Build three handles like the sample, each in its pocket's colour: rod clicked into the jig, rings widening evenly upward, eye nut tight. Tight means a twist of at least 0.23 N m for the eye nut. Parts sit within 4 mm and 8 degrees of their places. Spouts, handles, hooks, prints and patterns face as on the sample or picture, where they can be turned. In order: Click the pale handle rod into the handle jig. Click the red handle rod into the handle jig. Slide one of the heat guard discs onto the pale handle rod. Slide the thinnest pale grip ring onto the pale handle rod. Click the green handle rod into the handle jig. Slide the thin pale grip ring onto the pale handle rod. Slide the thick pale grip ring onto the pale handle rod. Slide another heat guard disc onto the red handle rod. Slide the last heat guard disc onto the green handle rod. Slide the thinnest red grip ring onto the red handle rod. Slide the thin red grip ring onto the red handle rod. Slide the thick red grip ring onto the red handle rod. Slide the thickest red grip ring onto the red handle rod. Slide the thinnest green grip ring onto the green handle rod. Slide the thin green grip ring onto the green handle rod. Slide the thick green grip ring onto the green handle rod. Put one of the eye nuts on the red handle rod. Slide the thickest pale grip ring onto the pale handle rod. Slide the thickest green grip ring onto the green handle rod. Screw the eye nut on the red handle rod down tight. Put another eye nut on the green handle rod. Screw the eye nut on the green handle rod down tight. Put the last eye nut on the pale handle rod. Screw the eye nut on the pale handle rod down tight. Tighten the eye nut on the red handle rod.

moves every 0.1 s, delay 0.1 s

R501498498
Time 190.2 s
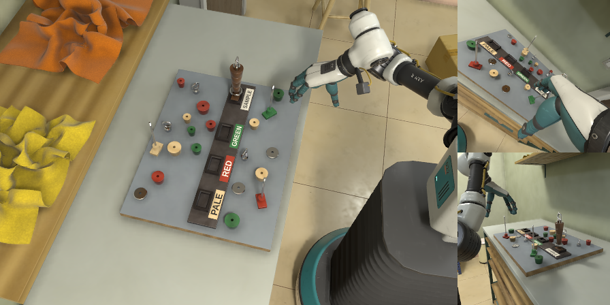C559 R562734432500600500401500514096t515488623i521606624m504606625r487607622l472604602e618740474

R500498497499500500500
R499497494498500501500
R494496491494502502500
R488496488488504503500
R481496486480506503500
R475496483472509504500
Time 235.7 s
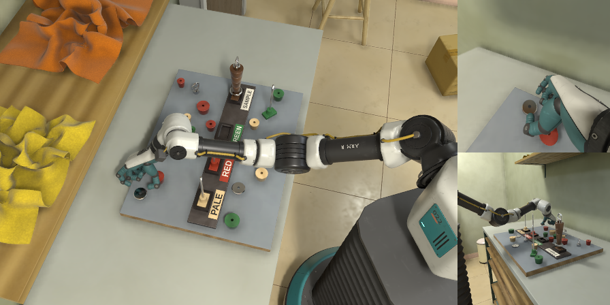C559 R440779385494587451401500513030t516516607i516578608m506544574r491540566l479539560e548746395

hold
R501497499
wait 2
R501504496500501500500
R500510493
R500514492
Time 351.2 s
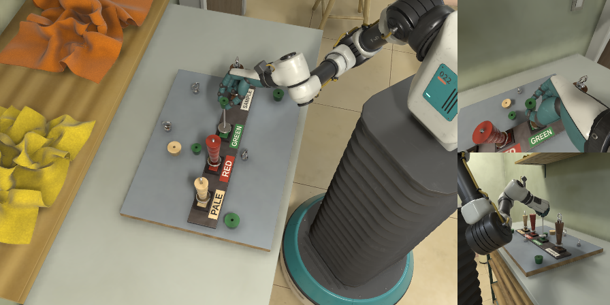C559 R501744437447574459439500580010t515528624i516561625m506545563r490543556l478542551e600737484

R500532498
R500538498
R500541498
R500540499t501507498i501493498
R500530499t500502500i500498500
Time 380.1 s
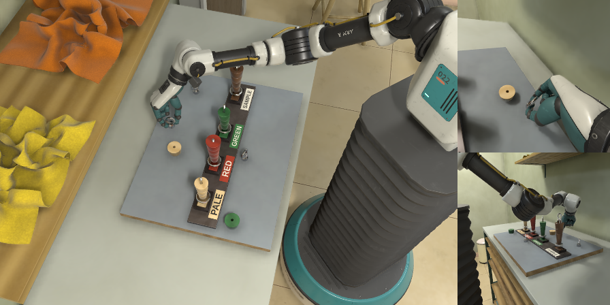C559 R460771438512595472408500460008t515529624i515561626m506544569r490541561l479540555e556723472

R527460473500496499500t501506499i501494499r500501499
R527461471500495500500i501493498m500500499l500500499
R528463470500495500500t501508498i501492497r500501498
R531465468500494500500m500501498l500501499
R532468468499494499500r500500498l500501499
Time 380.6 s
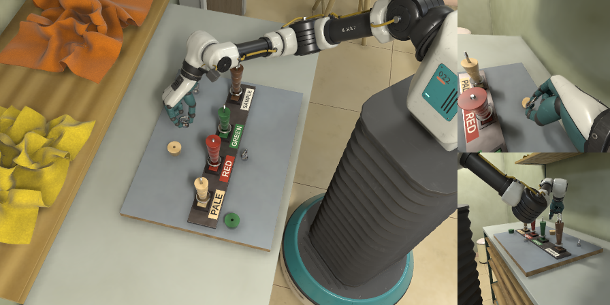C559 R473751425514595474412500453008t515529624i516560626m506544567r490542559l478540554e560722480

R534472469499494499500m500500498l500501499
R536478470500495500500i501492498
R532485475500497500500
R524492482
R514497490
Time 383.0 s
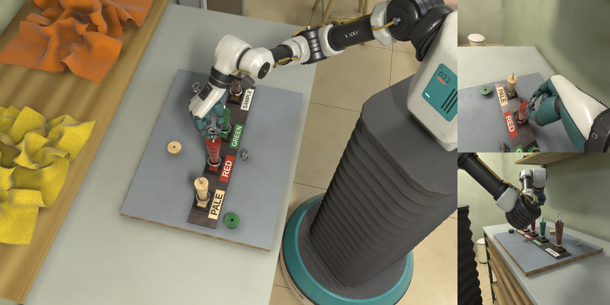C559 R493740408515595473413500451008t515529624i516561626m506544568r490542560l479540555e565728476

R501504499
R501504499
R501505499
R501505499
R501504499t501504499i500496499
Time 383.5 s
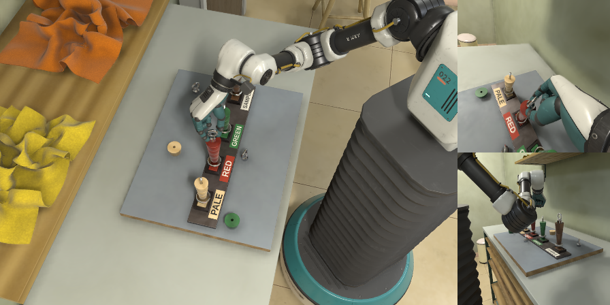C559 R493742407514595472409500457008t515529624i516561626m506544568r490542560l479540555e567731474

R501502499t500501500i500499500
Rt500499500i500501500
Rt500497500i500504500
R500500499t500495500i499505500
Rt500489500i499514499m500500502r500500502l500500502
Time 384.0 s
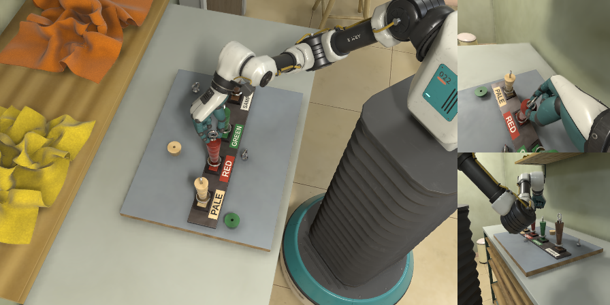C559 R493744407514595472409500457011t515527624i516562626m506544568r490542560l479540555e568732474

R501499499t500494500i499511499r500500503
Ri500506500m500500502
Ri500501500m500500502r499500502l500500502
R499498502m500499504r499500502
R497497508499500500500l500500502
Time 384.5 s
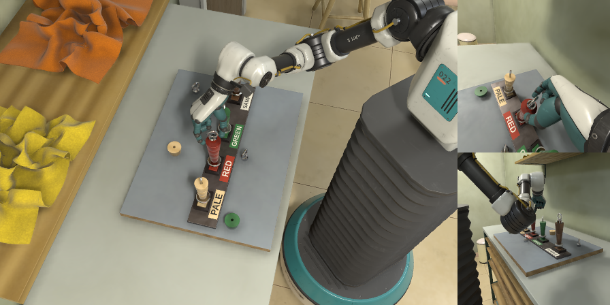C559 R493744407514595472410501457025t515519624i515574626m506544571r490542563l479540557e568732474

R492502516498500499500m500500502
R487509524498501499500t500499500i500501500r500499501l500499501
R478519527497501499500t500493500i500507500
R469526525497502499500
R462532520497502499500r500499501
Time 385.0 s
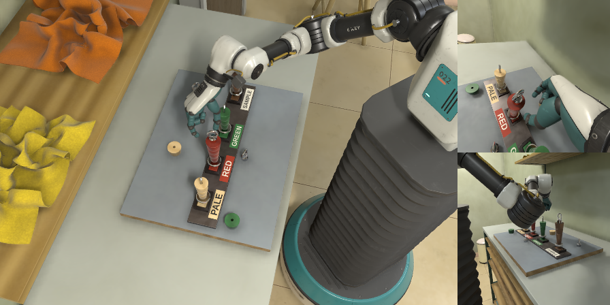C559 R487748416515594469409500458027t515518624i515576625m506543574r490541565l478539559e567724485

R459534513498502500500
R459535509499502500500
R461536506
R470531503500501501500
R481524500500501501500
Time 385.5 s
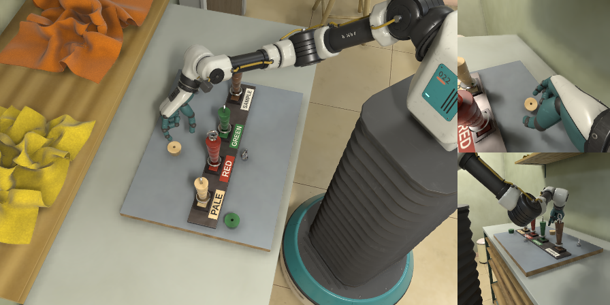C559 R467765424516592465408501461034t515513624i515581625m506544574r490540566l478539559e559727471

R491513499
R498504499501501501500
R501499499
hold
hold
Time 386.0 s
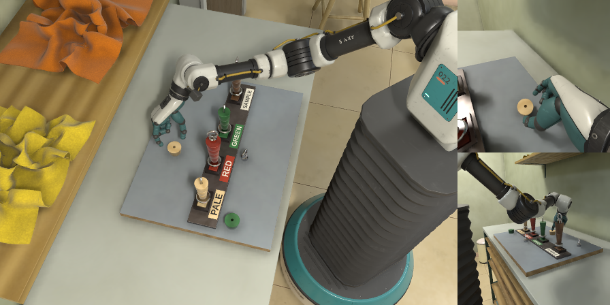C559 R461773424514593465408500462034t515513624i515581625m506544574r490540566l478539559e556727463

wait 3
R502497500
hold
hold
R501498500
hold
hold
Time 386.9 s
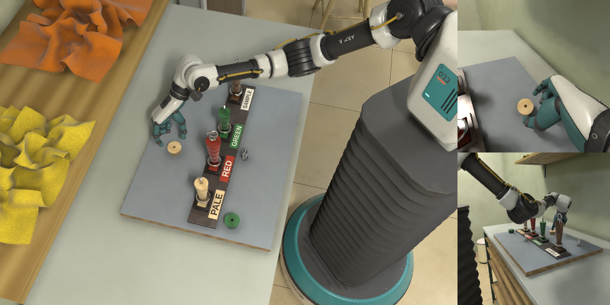C559 R461773424514593465408500462034t515513624i515581625m506544574r490540566l478539559e556727463

R502502498
R504508496
R505513494
R504515494t500503500i500499500
R503513495t500506500i500495500
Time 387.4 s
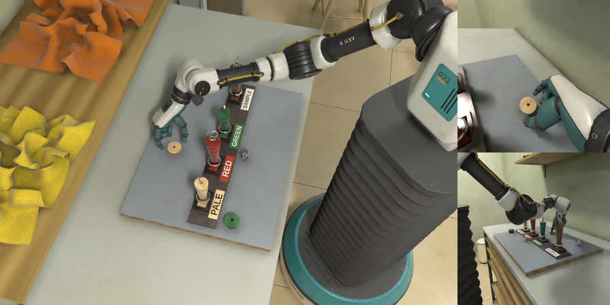C559 R462777422514593465408500462034t515513624i515581625m506544574r490540566l478539559e556728462

R502508497
Rt500505500i500495500
Rt500504500i500495500
Rt500504500i500495500
Rt500504500i500495500
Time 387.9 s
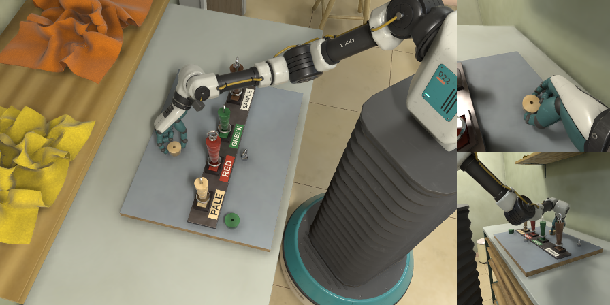C559 R462780422514593465408500462023t515520624i515574625m506544574r490540566l478539559e557729460

Rt501500500i500499500
Rt501504499i501495499m500500499r500500499
Rt501509498i501491498m500500497r500500497l501501497
Rt500509498m500500497
R502492499m500500497r500500497
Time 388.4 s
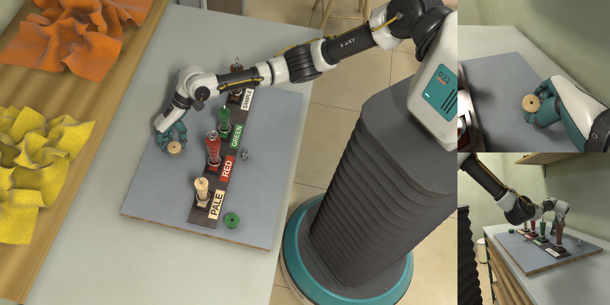C559 R462780421514593465408500462021t516522624i515571625m506544572r490540564l478540557e557729460

R503483497i501491499m500500497r500500497l501501498
R507471493m500500497l501501498
R512463487t500508499m500500497r500500497l500500498
R516458479m500500497l500500498
R518457472500501500500i501492498m500500497r500501497l500500498
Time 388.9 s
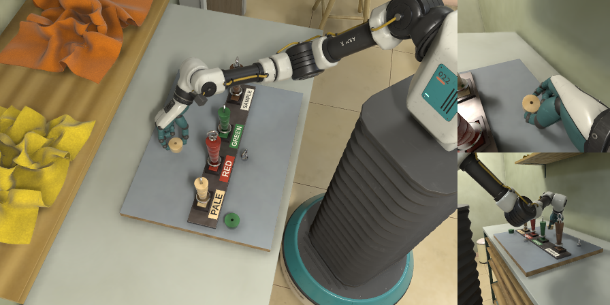C559 R465769418514593466407500462021t515522624i515571626m507544567r490540560l479541554e558729463

R519460466
R519462463m500501498r500501498l500501498
R518464461
R517465460499499499500
R517467459m500501499r500501499
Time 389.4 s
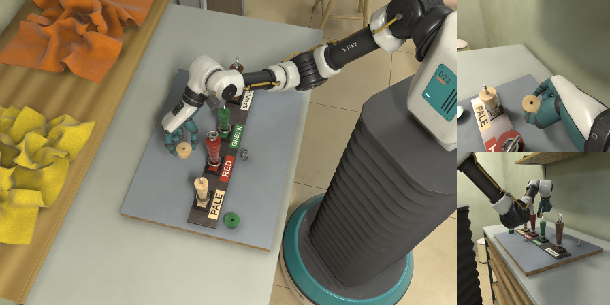C559 R474750400513593465407500463021t515521624i515571625m507545564r490541557l478542551e560733457

R518469459500499500500
R521472459
R523478464
R520488473
R514497484
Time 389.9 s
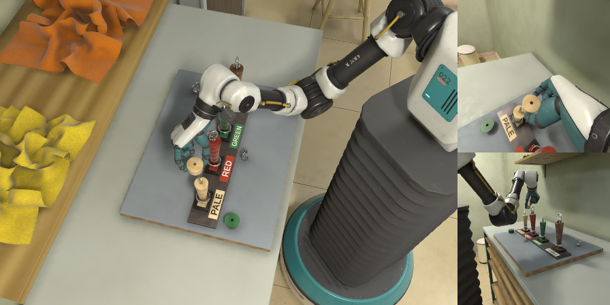C559 R484737381514593465407500462022t515522624i515571625m506546563r490542556l478542551e561736435

R508501493
hold
hold
hold
hold
hold
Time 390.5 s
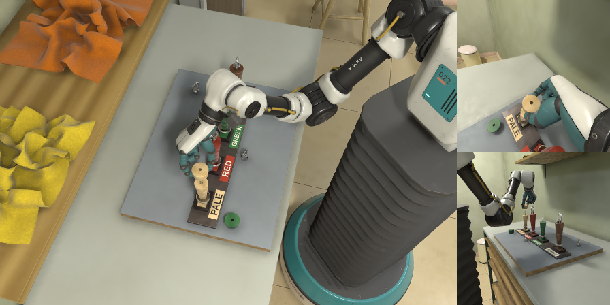C559 R486738379514593465407500462022t515522624i515571625m506546563r490542556l478542551e564737430

hold
R501502499499500499500
R501506499498500499500
R501509500
R501510500
R501512500
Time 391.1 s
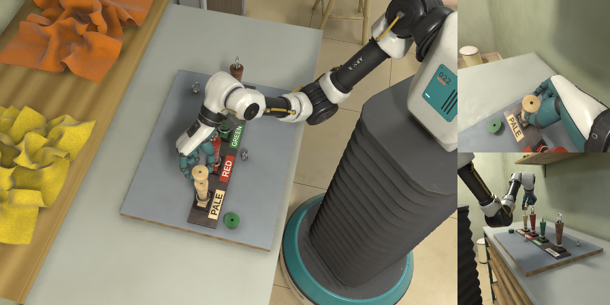C559 R486741379515592464407500462022t515522624i515571625m506546563r490542556l478542551e565738432

R502514499t501507499i501494499r500501500
R502516499t500502500i500498500
R502517499t500499500i500501500r500499500
R501511500t500497500i500503500r500499500
R501504500t500495500i500505500
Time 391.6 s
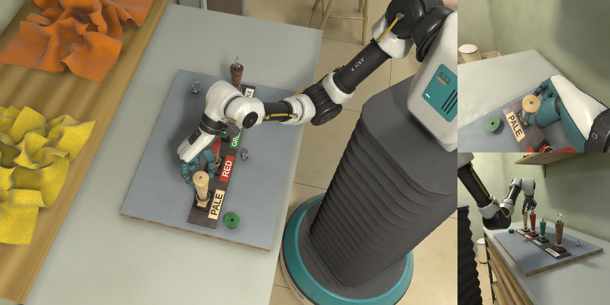C559 R486749378515592464408500462024t515520625i515572625m506546563r490542556l478542551e568740433

Rt500494500i500506500m500499505r500500503l501498502
Rt500496500m500498507r500499504l501497503
Rt500499500m500498507r500499507l500498505
R501495502m500500506
R499491506m500500504r500500504l501499503
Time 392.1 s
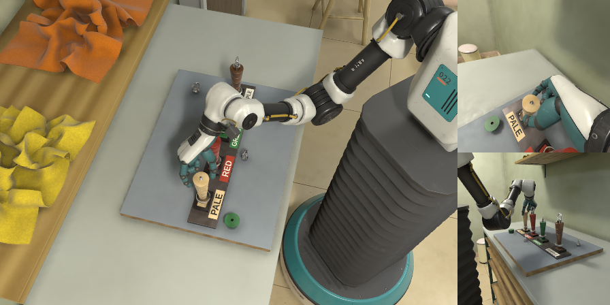C559 R486750379515592464407500462031t515515625i515579625m506543570r490540562l478539555e568740433

R497484510500501500500l501500502
R495476510501501501500m500500501r500500502
R491468507501503501500l500500501
R485463501501504500500l500500501
R483466497500505500500l500500501
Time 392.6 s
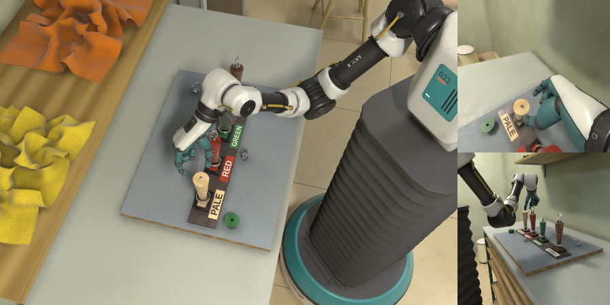C559 R482740383513592464406500465031t515515625i515579625m506544574r490540566l479538558e564737436

R487475496500505500500
R493486497
R498493499
hold
hold
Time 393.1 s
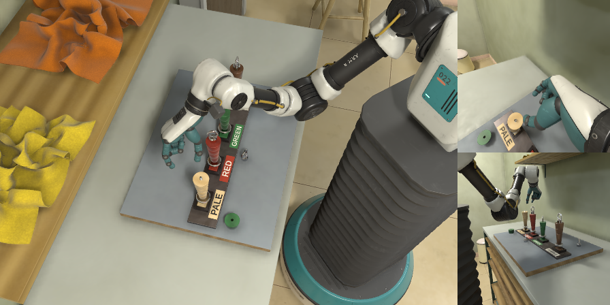C559 R477731381512592463405500470031t515515625i515579625m506544574r490540566l479539559e557732431

hold
R501498499
hold
B497502500
B489508501
B479517503
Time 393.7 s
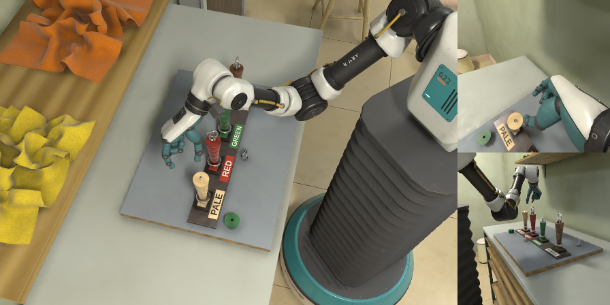C559 R477731381512592463405500470031t515515625i515579625m506544574r490540566l479539559e557732431

B469524504
B462529505
B459531505
B461529505
B467524504
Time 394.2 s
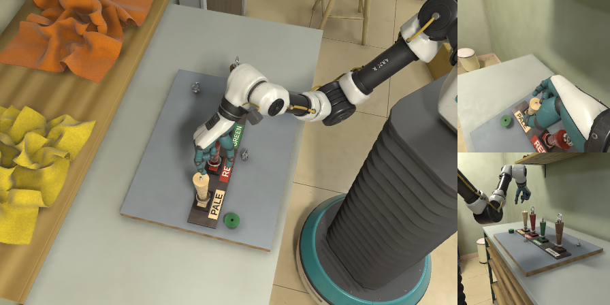C559 R500730376512592463405500468031t515515625i515579625m506544574r490540566l479539559e578732427

B476518503
B487510502
hold
hold
hold
